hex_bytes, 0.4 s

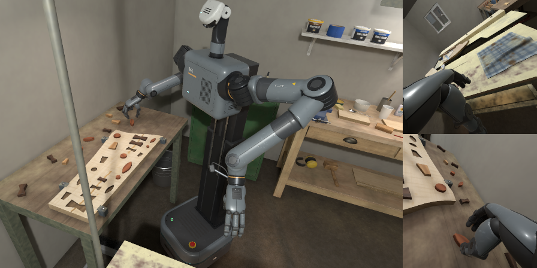R -355 816 1408, 1 100 0, -94 1 -35, 38, tips 17 19 123, 26 74 125, 6 73 125, -13 40 66. L 174 740 595, 0 100 0, -4 0 100, 96, tips 17 13 122, 29 -106 123, 6 -107 125, -18 -107 121. Base. Camera 1725, 6 54 84, 99 -11 0

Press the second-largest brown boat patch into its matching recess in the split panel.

7628188F38007FB9339BE800800800800800800800800800800800800800800800800800800000800800800800800800800800800800800800800800800
